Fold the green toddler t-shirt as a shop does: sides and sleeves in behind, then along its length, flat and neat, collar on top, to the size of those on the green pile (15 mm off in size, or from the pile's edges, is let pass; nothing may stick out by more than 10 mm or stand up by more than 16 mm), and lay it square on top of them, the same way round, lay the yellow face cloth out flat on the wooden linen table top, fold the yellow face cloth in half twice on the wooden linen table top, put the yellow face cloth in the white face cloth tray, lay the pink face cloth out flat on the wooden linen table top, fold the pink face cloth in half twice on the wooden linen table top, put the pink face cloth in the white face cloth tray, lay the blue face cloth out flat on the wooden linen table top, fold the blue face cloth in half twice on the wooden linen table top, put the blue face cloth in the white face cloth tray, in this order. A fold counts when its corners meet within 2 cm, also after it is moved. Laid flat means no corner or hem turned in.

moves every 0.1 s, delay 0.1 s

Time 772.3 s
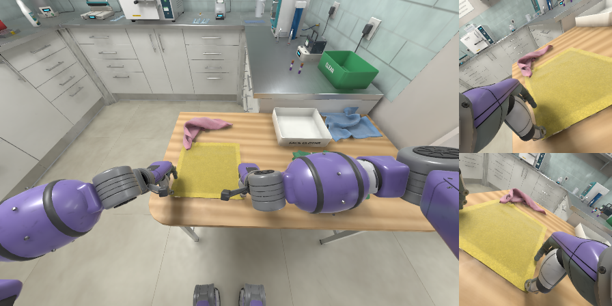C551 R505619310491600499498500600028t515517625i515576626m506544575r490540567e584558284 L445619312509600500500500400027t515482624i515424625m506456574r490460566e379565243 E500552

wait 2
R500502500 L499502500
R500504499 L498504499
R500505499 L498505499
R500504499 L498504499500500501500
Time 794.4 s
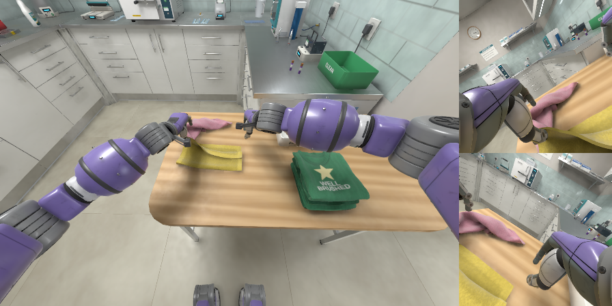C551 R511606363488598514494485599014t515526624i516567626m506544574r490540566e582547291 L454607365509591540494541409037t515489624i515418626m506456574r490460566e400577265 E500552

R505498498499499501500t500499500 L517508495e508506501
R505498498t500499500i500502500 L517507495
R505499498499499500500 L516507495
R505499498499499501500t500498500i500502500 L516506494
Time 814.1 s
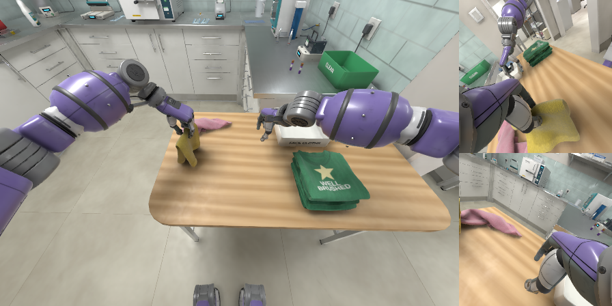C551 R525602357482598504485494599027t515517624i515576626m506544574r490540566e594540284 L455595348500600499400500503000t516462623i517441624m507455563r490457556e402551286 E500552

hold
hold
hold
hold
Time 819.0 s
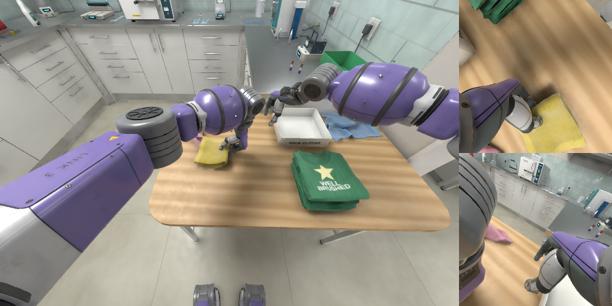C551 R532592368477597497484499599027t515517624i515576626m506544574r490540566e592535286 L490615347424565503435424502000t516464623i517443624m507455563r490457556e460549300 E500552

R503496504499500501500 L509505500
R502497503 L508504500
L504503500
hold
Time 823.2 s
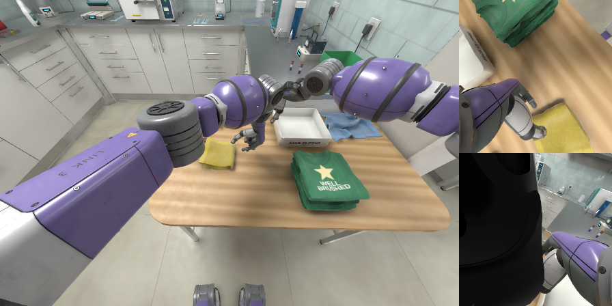C551 R533591370476597496483500599027t515517624i515576626m506544574r490540566e592535286 L503606346429570503430429502028t515483625i515424626m506457574r490460566e468544299 E500552

L474482502499498492500
L472481501499498491500
L472483503500498490500
L471487504500497489500
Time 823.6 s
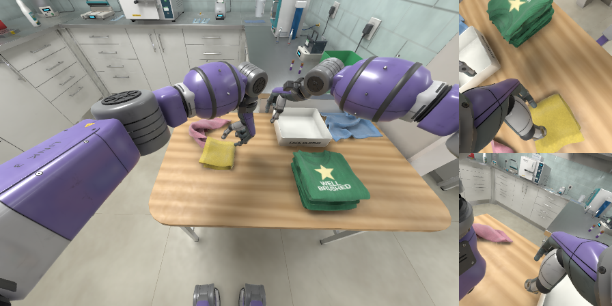C551 R533590370476597496483500599027t515517624i515576626m506544574r490540566e592535286 L494600347436577501423436501028t515483625i515424626m506457574r490460566e453543302 E500552

L471491505500496487500
L470493505500495486500
L471495505501495486500
L472496505501495486500e459504489
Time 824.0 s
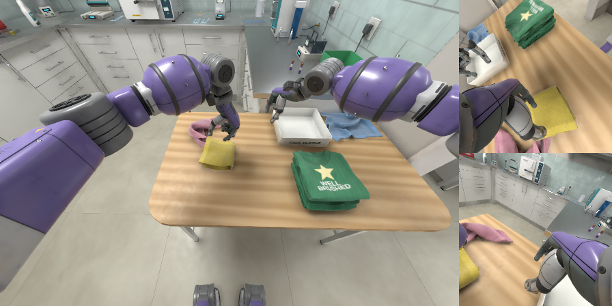C551 R533590370476597496483500599027t515517624i515576626m506544574r490540566e592535286 L483597349452587499413452496028t515483625i515424626m506457574r490460566e434544302 E500552

L472496505501494484500
L472496506501494484500
L470498506501494483500
L470498506502494483500
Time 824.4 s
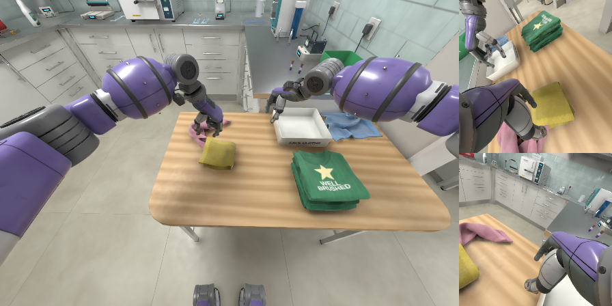C551 R533590370476597496483500599027t515517624i515576626m506544574r490540566e592535286 L471595351475597497404475487028t515483625i515424626m506457574r490460566e415548295 E500552

L469500505503494484500
L469501505503494484500
L470503506504494484500
L470505506504494485500
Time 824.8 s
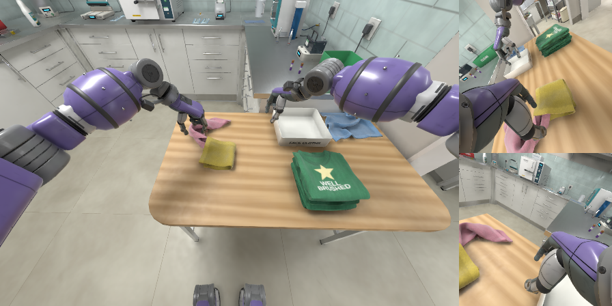C551 R533590370476597496483500599027t515517624i515576626m506544574r490540566e592535286 L461595353495600500402495479028t515483625i515424626m506457574r490460566e405551288 E500552

L470508506505494485500
L472509506505494485500
L472510506505494486500
L475510506504495487500e492509486
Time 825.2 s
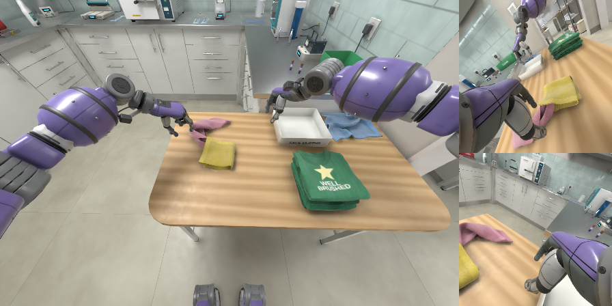C551 R533590370476597496483500599027t515517624i515576626m506544574r490540566e592535286 L449599356518598508407520470028t515483625i515424626m506457574r490460566e396558278 E500552

L475511506504495487500e494509489
L476512506504495488500
L479512505503495489500
L483510505503496491500
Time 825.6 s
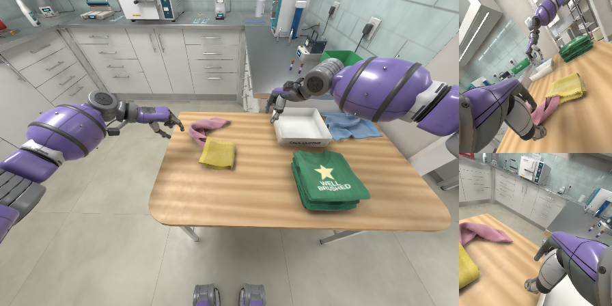C551 R533590370476597496483500599027t515517624i515576626m506544574r490540566e592535286 L440603359534593515414537466028t515483625i515424626m506457574r490460566e395562274 E500552

L485509504503497492500
L487508504502497493500
L492505502
hold
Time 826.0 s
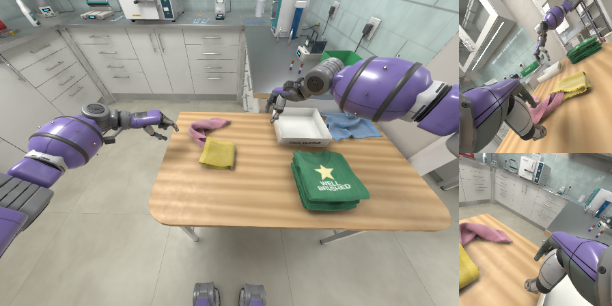C551 R533590370476597496483500599027t515517624i515576626m506544574r490540566e592535286 L435606360542589519419546463028t515483625i515424626m506457574r490460566e396564274 E500552

L500500500501500500500
hold
L500500500500500500500
hold
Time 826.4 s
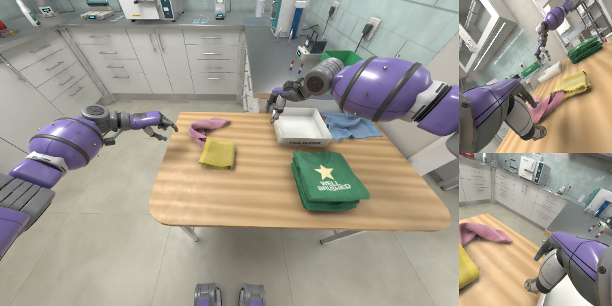C551 R533590370476597496483500599027t515517624i515576626m506544574r490540566e592535286 L435606360542588520419547464028t515483625i515424626m506457574r490460566e396565273 E500552

B501496500
B502489500
B504480500
B506474500
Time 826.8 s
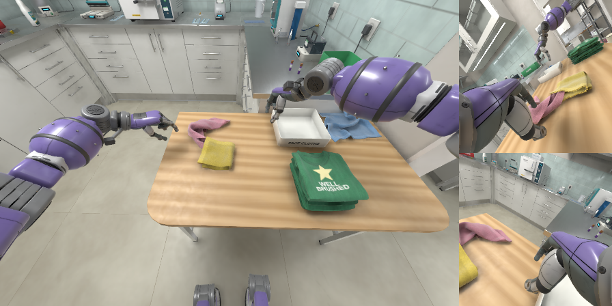C551 R533590370476597496483500599027t515517624i515576626m506544574r490540566e592535286 L435606361543588519419547464028t515483625i515424626m506457574r490460566e396565274 E500552

B507468500
B508466500
B507467500
B507469500
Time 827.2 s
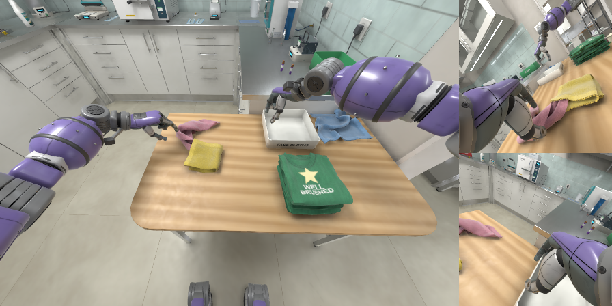C551 R533590370476597496483500599027t515517624i515576626m506544574r490540566e590535286 L435606360542589519419546464028t515483625i515424626m506457574r490460566e395565273 E500552

B506473500
B505480500
B503488499
hold
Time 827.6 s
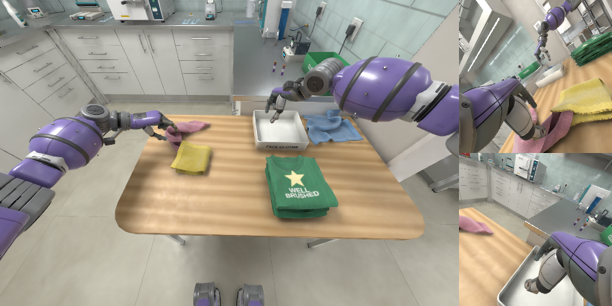C551 R533590370476597496483500599027t515517624i515576626m506544574r490540566e591535286 L434606360542589519419546464028t515483625i515424626m506457574r490460566e395565273 E500552

hold
hold
hold
hold
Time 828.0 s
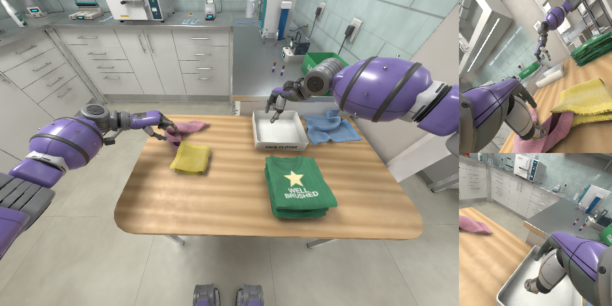C551 R533590370476597496483500599027t515517624i515576626m506544574r490540566e592535286 L435606360542589519419547464028t515483625i515424626m506457574r490460566e397565274 E500552

hold
hold
R494500496501498499500 L498499499499499500500
R489501492501496499500 L497499499499498501500
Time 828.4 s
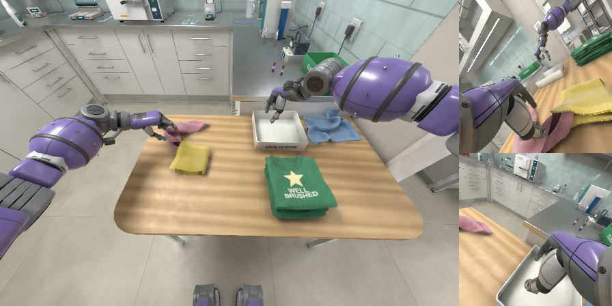C551 R533590370476597496483500599027t515517624i515576626m506544574r490540566e592535286 L435606360542589519419546464028t515483625i515424626m506457574r490460566e397565274 E500552

R484501488502495499500 L496498498499497501500
R482502487502495499500 L496498498498497502500
R479502485502494498500 L495498498498497502500
R477503484502493498500 L494498498498496502500
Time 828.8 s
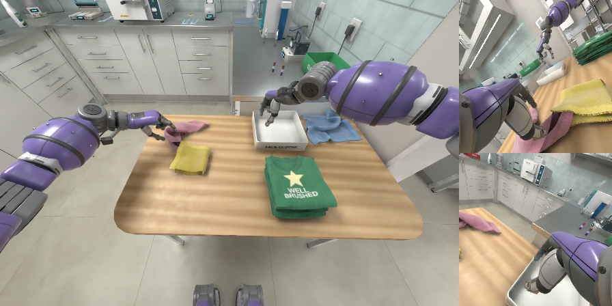C551 R527591365478598497476497597027t515517624i515576626m506544574r490540566e592535286 L433605360540590519420544459028t515483625i515424626m506457574r490460566e394564272 E500552

R475503483503492498500 L494498497497496501500
R474504482503492498500t500499500 L494498497497496502500
R473505482503491498500e495501504 L494497498497495502500
R471506481503491497500e493501505 L493497498497495502500
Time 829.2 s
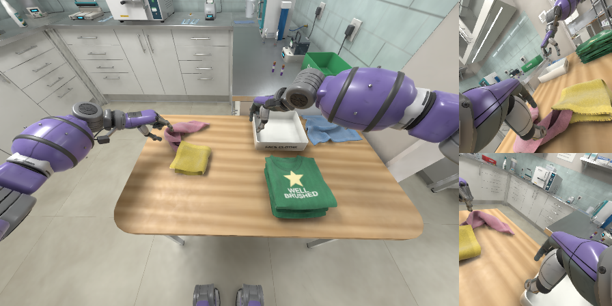C551 R515593357482598499464494593028t515517624i515576626m506544574r490540566e590536287 L430604359536592518422540452028t515483625i515424626m506457574r490460566e391562269 E500552

R471506481504490497500e491503506 L492497497497495502500
R469507480504490497500e490505506 L493497497497495503500
R469509479503490498500e489506507 L492497497497495503500
R469508480503490498500 L493496497497495502500
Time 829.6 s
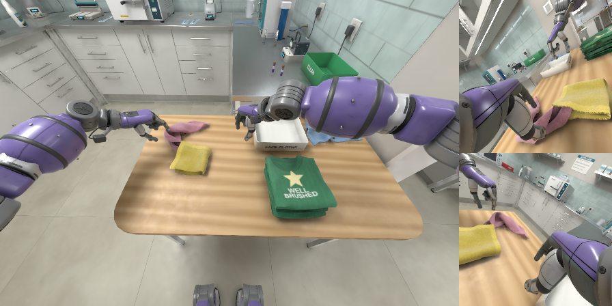C551 R504595350486599502452491587028t515517624i515576626m506544574r490540566e588538289 L427603358532593516424535446028t515483625i515424626m506457574r490460566e388561267 E500552

R469508481504490498500 L492497497497495502500
R468508480504490498500 L493497497497494502500
R465509479504491499500 L492497498497494503500
R463510478504491500500 L493497498497495503500
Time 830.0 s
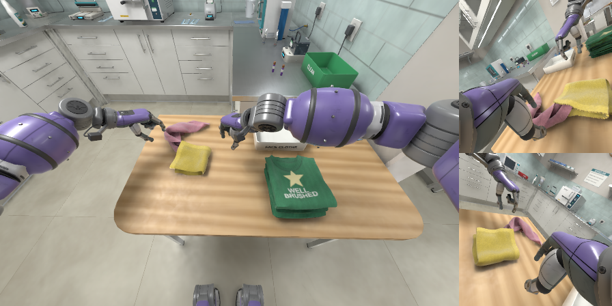C551 R489599341488599506439488578028t515517624i515576626m506544574r490540566e580542293 L423602356527595514428530437028t515483625i515424626m506457574r490460566e385558264 E500552

R463510479504491501500e480512507 L492497498497495502500
R464511479504491501500e480511507 L493497497497495502500
R469511482504491501500 L493497497497495502500
R473513483503492501500 L494497497497496502500
